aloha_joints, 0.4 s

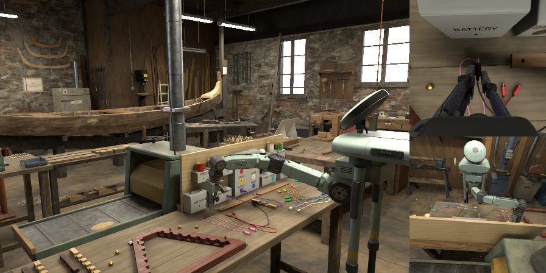R joints -10 107 -92 65 93 -93 77, 735 431 72, 23 -2 -97, -4 -100 1, 13. Torso joints 588. Base. Camera -392 1554 698, 71 -68 -16, -70 -72 -2
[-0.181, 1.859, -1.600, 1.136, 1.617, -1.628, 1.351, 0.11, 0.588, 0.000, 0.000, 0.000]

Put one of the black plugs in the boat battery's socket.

[-0.199, 1.830, -1.620, 1.050, 1.583, -1.587, 1.258, 0.07, 0.588, 0.000, 0.000, 0.000]
